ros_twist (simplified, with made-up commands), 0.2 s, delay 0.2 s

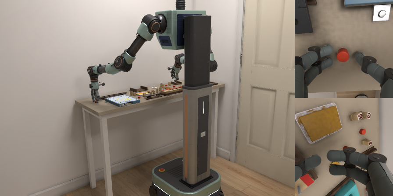R 441 -271 108, 57 -16 -81, 78 -22 59, 12, tips 0 -43 132, 12 -14 124, -12 -14 124. L 514 461 20, 0 0 -100, -99 11 0, 35, tips 0 27 146, 12 -25 146, -12 -25 146. Base. Camera -1306 1273 539, 79 -56 -26, -59 -81 -3

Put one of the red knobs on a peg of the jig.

right_twist: {linear: {x: 0.000, y: 0.000, z: 0.000}, angular: {x: 0.00, y: 0.00, z: 0.00}}
right_gripper: {position: 0.011}
right_thumb: {thumb_x: 0.000, thumb_y: 0.000, thumb_z: 0.000}
right_index: {index_x: 0.000, index_y: 0.000, index_z: 0.000}
right_middle: {middle_x: 0.000, middle_y: 0.000, middle_z: 0.000}
left_twist: {linear: {x: 0.000, y: 0.002, z: -0.001}, angular: {x: 0.00, y: 0.00, z: 0.00}}
left_gripper: {position: 0.033}
left_thumb: {thumb_x: 0.000, thumb_y: -0.013, thumb_z: 0.000}
left_index: {index_x: 0.000, index_y: 0.008, index_z: 0.000}
left_middle: {middle_x: 0.000, middle_y: 0.008, middle_z: 0.000}
cmd_vel: {linear: {x: 0.000, y: 0.000}, angular: {z: 0.00}}
